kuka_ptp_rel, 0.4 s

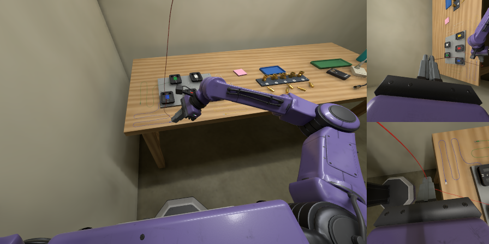R joints 93 47 91 111 -51 -64 159, 471 -17 112, 3 66 -75, 99 6 10, 0. L joints 159 12 96 58 -38 -99 159, 397 -28 668, 78 -43 -46, -44 14 -89, 3. Torso joints 629. Camera 124 -9 538, 61 -8 -79, -12 -99 0

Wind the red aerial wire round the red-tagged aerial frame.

R: PTP_REL {A1 16.38, A2 -3.29, A3 -21.67, A4 3.46, A5 -2.27, A6 9.39, A7 9.39}
R: GRIP(0.2)
L: PTP_REL {A1 -3.32, A2 0.84, A3 -0.31, A4 0.93, A5 9.77, A6 -4.48, A7 3.61}
L: GRIP(0.2)
